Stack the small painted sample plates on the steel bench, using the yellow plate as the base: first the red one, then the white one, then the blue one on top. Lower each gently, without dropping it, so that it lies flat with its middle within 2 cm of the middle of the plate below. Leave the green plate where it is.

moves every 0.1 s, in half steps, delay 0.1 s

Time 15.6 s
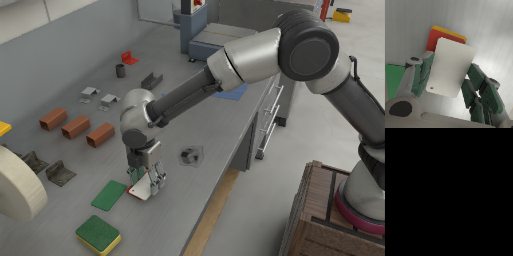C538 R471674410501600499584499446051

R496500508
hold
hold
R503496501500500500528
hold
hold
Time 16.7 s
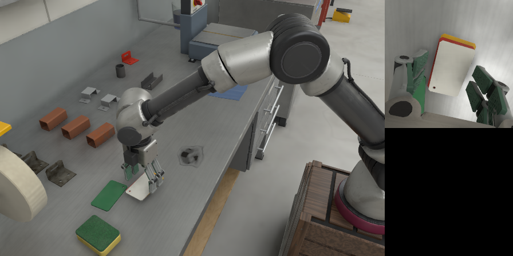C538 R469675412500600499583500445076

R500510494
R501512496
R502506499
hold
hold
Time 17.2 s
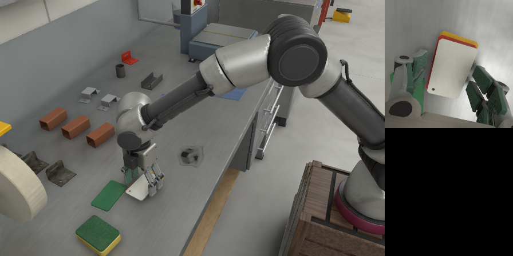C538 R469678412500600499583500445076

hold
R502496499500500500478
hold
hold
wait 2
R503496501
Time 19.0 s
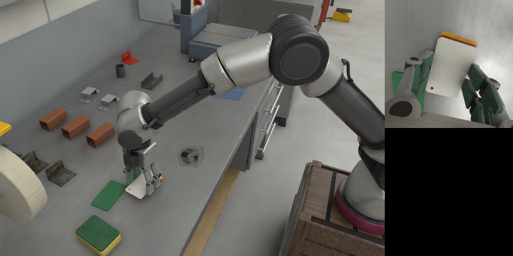C538 R469676411500600500583500445059

R504490505
hold
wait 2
R502500499
R502504499
R503508501
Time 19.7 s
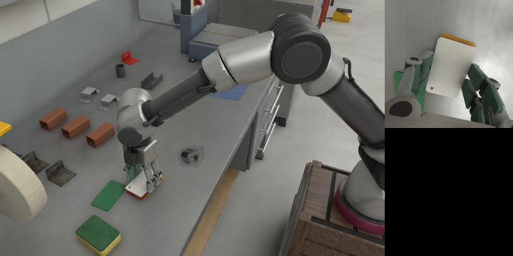C538 R469675412500600500583500445059

R503506501
R503506501
R503504501
R503506501
R503496501
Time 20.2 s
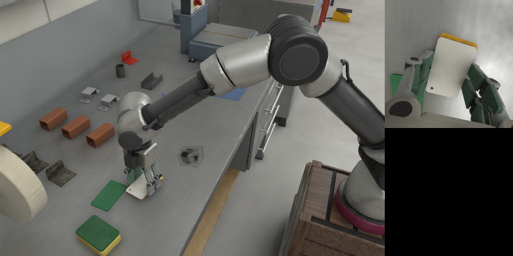C538 R469677412500600500583500445059

hold
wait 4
R503496501500500500513
hold
hold
hold
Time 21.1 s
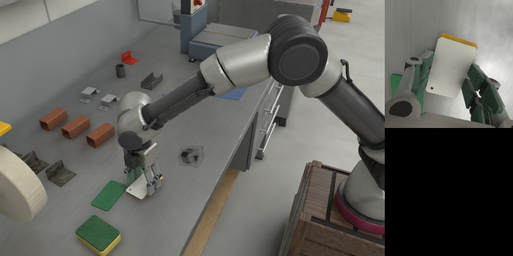C538 R469677412500600500583500445064

hold
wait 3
R506480517500498500505
R508464539502492499500
R513458573500486500500
R517466598500480500500
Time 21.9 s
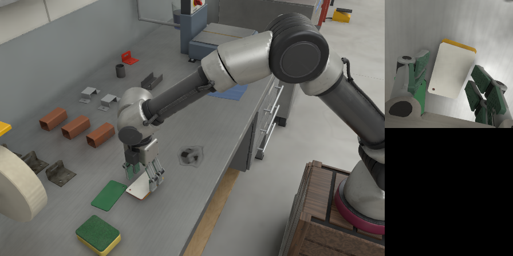C538 R470674415500600500585500447073

R518474616500476500500
R518478616502476499500
R519484618502476499500
R521486617502476499500
R522488619500476500500
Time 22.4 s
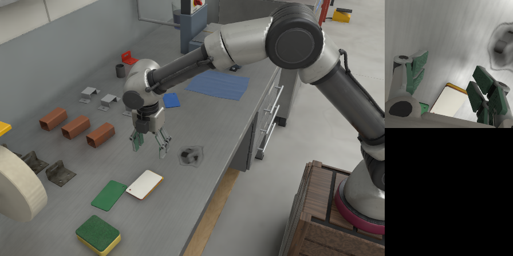C538 R473669442500600500593500464078

R519492618500476500500
R519496618502476499500
R519496618502476499500
R521498617502476499500
R519498618503476501500
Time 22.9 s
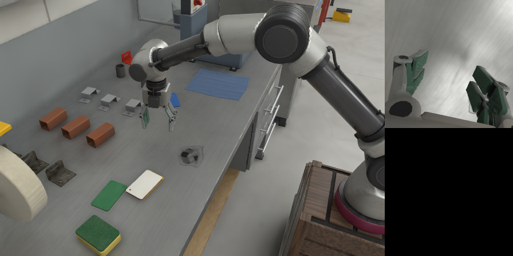C538 R477668471500600500599499485078

R518502616502476499500
R519504618500476500500
R519508618500476500500
R521510617501476502500
R520518615502476499500
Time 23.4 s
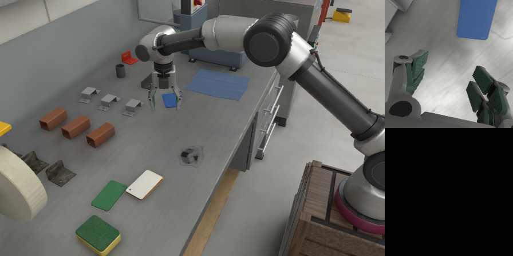C538 R480669501500600499600500506078

R519524610502478499500
R514530584502482499500
R511528553501488502500
R505518523
R502506508
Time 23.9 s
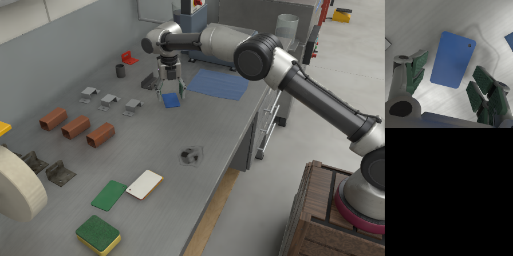C538 R483675524500600500597500523078

hold
hold
hold
hold
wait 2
R502508499
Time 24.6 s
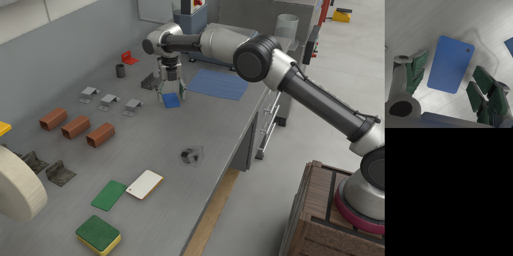C538 R483676525500600500597500524078

R501516502
R501516504
R503506503
hold
R502498499
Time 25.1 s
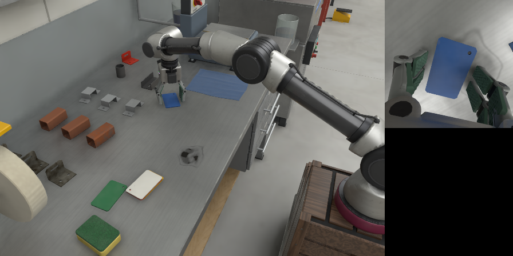C538 R483679525500600500597500524078

hold
R502498499500500500476
hold
hold
hold
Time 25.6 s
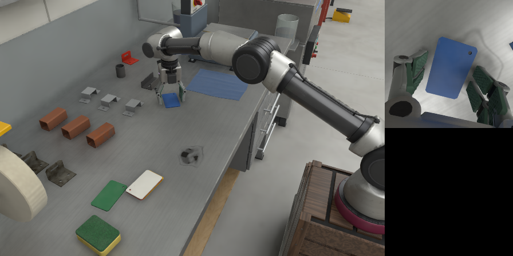C538 R483680525500600500597500524076

hold
hold
hold
R503504501500500500493
R503504501500500500504
hold
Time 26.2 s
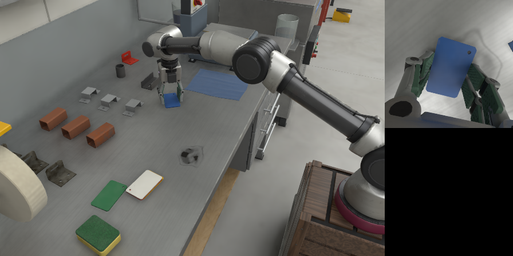C538 R483679525500600500597500524059

hold
hold
hold
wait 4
R501488483500504500500
R498472461500510500500
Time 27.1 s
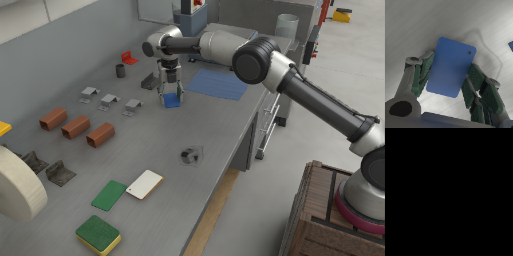C538 R483679525500600500597500524059

R491460427502516499500
R488462403500520500500
R485470389500522500500
R487476387498522501500
R485482383498524501500
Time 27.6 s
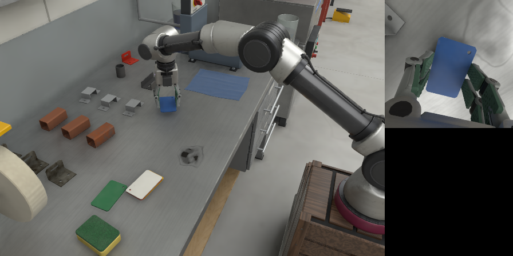C538 R481672507500600501600500510059

R485486383498524501500
R485488383500524500500
R486488385500522500500
R486490385498524501500
R486494385498524501500
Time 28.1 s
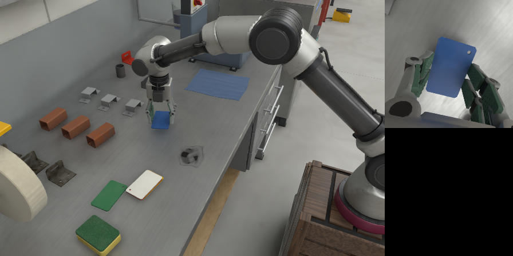C538 R477670478500600501599500489059

R486496385498524501500
R485496383498524501500
R486498385498524501500
R486498385498524501500
R486500385498522501500
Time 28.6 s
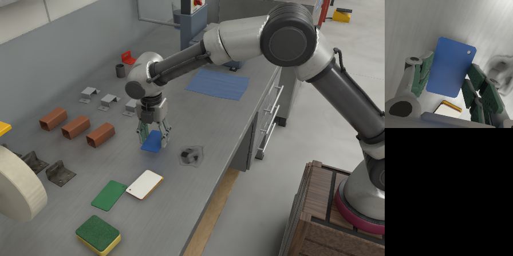C538 R474670448500600501595500468059

R486504385498522501500
R486508385498524501500
R486512391498524501500
R489516413498518501500
R494518443498510501500
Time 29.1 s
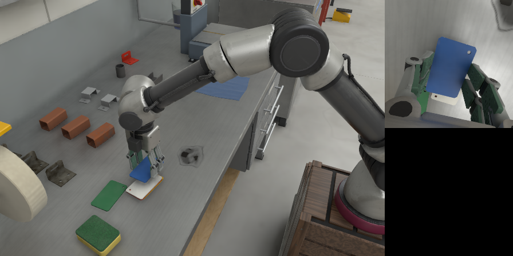C538 R470672420500600501586500450059

R500512473498506501500
hold
hold
hold
hold
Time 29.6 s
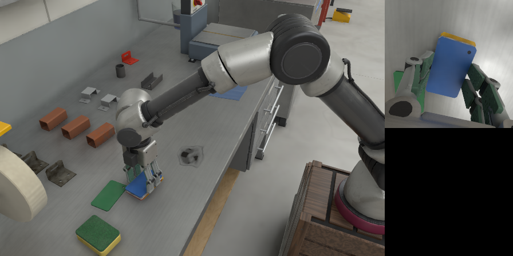C538 R469675412500600500583500445059

hold
R503496503
R504496505
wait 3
R502498499
R502502499
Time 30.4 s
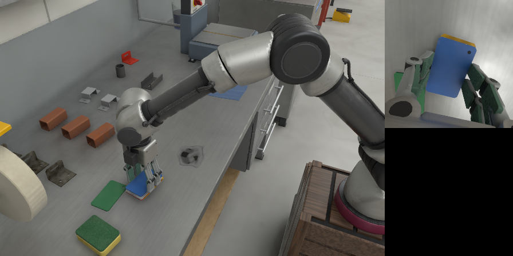C538 R469675412500600500583500445059

R503506501
R503506501
R503504501501498502500
R502504499
R503496501500500500500
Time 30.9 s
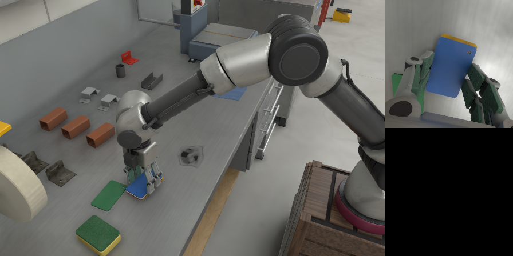C538 R469677412500600501584500445059

hold
hold
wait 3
R502496499501500502513
hold
hold
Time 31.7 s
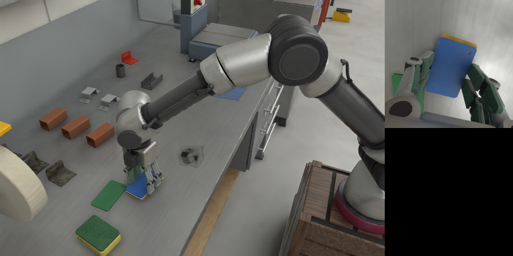C538 R469677412500600500584500445059

hold
hold
hold
hold
hold
R504478501
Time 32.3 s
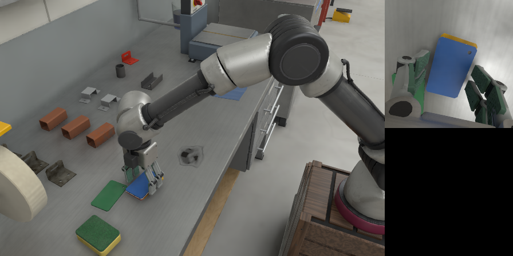C538 R469677412500600501584500445073

R509456501500500500539
R521434500
R531426498
R541420495
R543422497
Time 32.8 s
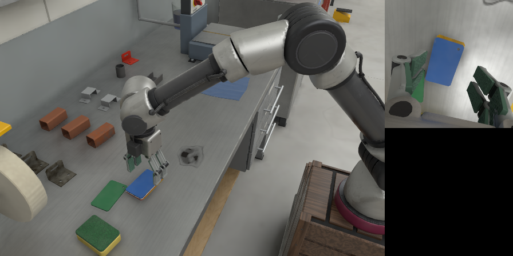C538 R473664412500600501584501445090

R537436497
R523454499
R511476501
R504488501
hold
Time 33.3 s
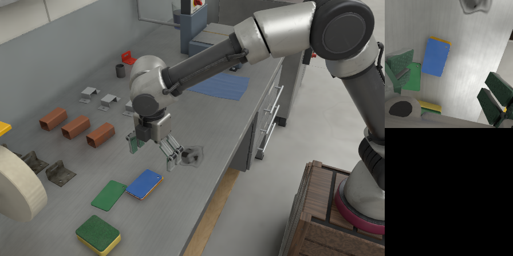C538 R479653411500600501584500445112

hold
hold
hold
hold
hold
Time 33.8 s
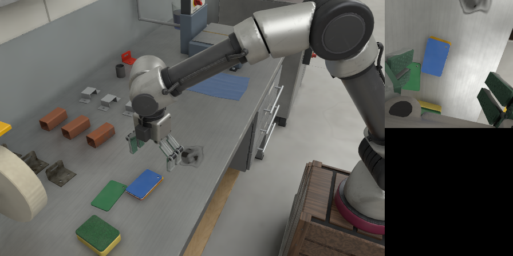C538 R479653411500600501584500445112

hold
hold
hold
hold
hold
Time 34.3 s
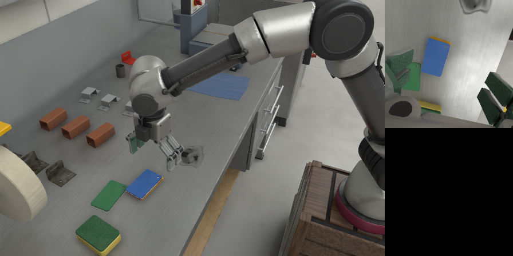C538 R479653411500600501584500445112

done
